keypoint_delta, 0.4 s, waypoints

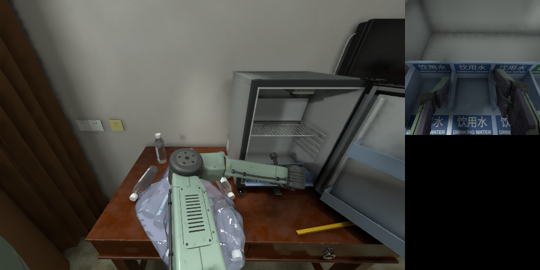R 305 502 545, 0 61 79, 100 0 0, 66. Base. Camera 586, 0 48 88, 100 0 0

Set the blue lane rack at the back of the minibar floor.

R500495575506499499491499500 B500500500
